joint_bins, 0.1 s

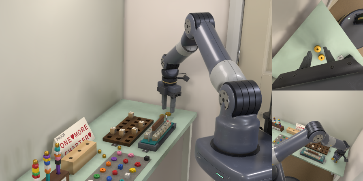R joints 96 67 57 0 55 -111, -5 -581 36, 0 0 -100, -26 97 0, 42. Torso joints 532. Base. Camera 940 1095 836, -40 -85 -35, -91 42 2

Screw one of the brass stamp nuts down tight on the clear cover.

128 130 128 128 126 128 98 128 128 128 128
